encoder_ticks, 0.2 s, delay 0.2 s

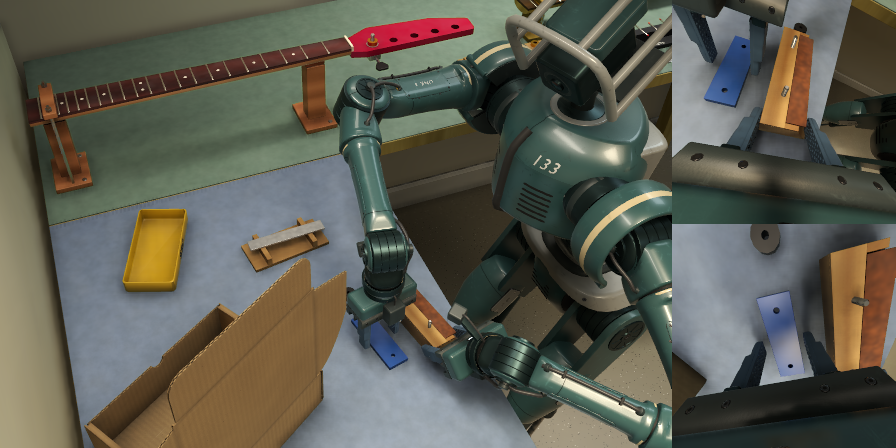R joints 102 -5 -105 78 -75 77 -23, 427 104 24, 1 0 -100, -98 -21 -1, 51. L joints 8 69 -17 134 99 -59 -36, 329 160 23, 12 -74 -66, -98 -21 6, 58. Torso joints 382. Base. Camera 772 829 1116, -24 -66 -72, -94 35 -1
3209,1989,851,2932,1193,2920,1790,51,2139,2837,1859,3568,3174,1377,1640,58,382,0,0,2048

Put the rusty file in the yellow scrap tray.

3333,2041,876,3167,1120,2880,1993,28,2137,2837,1856,3569,3164,1380,1640,54,382,0,0,2048
